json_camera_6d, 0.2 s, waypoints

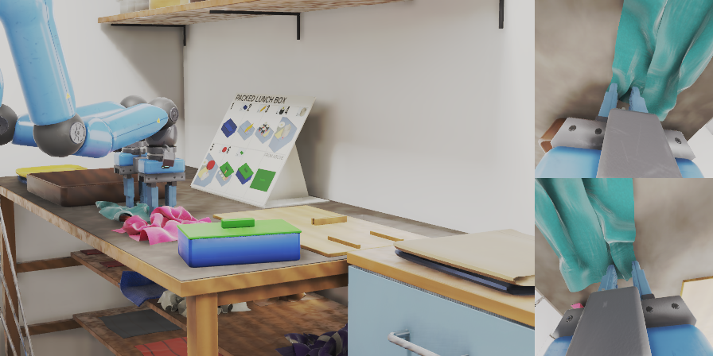R -238 79 1961, -1 99 12, 88 -5 47, 29. L -318 59 2122, 1 99 14, -88 7 -47, 25. Base. Camera 344, -1 -99 -13
{"right": {"position": [-0.238, 0.079, 1.961], "rotation": [-0.470, -0.114, 0.875, 0.883, -0.050, 0.467], "gripper": 0.029}, "left": {"position": [-0.318, 0.059, 2.122], "rotation": [0.472, 0.114, -0.874, -0.881, 0.074, -0.467], "gripper": 0.025}, "base": [0.000, 0.000, 0.000]}

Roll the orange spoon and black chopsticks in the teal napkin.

{"right": {"position": [-0.242, 0.082, 1.960], "rotation": [-0.469, -0.106, 0.877, 0.883, -0.047, 0.467], "gripper": 0.019}, "left": {"position": [-0.321, 0.061, 2.121], "rotation": [0.472, 0.107, -0.875, -0.881, 0.070, -0.467], "gripper": 0.020}, "base": [0.000, 0.000, 0.000]}
